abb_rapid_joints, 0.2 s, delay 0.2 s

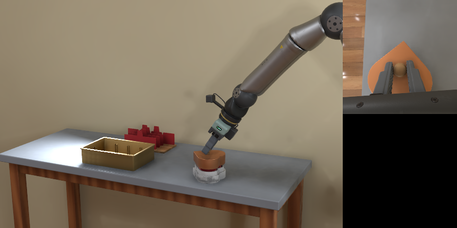R joints -6 36 -10 101 -143 -13 -38, 690 -12 99, 55 2 -83, 5 -100 1, 21. Torso joints 483. Camera 31 1522 615, 45 -86 -23, -89 -45 -1
MoveAbsJ [-5.6,36.0,-10.0,100.8,-142.7,-12.6,-38.1], vmax, fine, tool0;
g_MoveTo 21.1;
Set_torso [482.7];

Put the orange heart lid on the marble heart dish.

MoveAbsJ [-3.6,37.4,-7.4,101.1,-141.6,-10.2,-39.9], vmax, fine, tool0;
g_MoveTo 15.0;
